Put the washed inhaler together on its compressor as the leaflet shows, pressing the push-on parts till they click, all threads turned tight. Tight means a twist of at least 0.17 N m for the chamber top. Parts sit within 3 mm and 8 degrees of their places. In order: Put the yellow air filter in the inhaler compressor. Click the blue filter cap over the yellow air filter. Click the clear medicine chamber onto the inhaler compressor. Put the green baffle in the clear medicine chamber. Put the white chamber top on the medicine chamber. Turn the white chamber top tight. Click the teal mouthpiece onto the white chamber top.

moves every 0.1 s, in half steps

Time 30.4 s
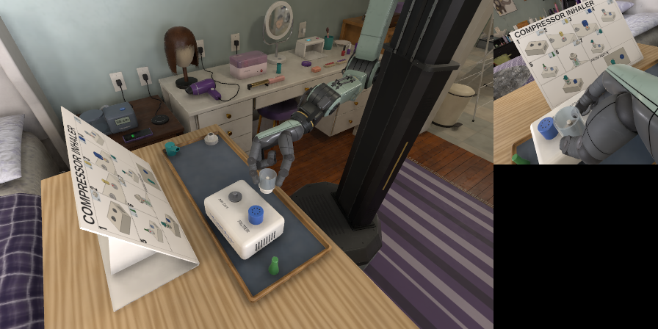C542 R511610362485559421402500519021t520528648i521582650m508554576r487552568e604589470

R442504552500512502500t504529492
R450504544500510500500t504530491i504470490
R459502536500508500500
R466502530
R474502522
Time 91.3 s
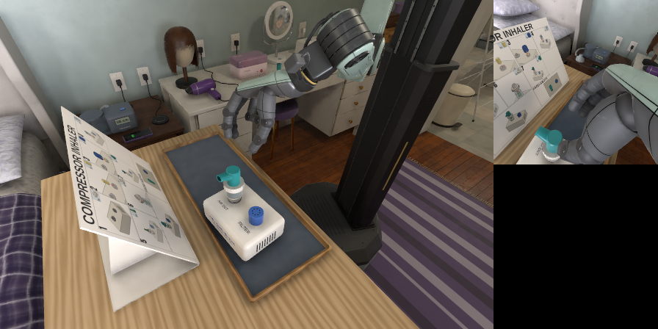C542 R499580361469591472433500574051t520521649i530590650m508591650r487548580e580560428

done
